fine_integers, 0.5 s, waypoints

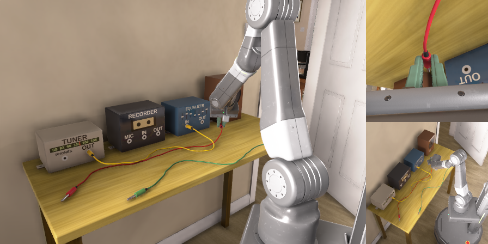R 374 -424 52, 23 -49 -84, 91 41 1, 12. Camera 75 656 446, 38 -86 -33, -91 -41 1
37379,-42396,5224,14229,22075,-4119,1204

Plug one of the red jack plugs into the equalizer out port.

38000,-41748,5197,9720,24093,-2817,49
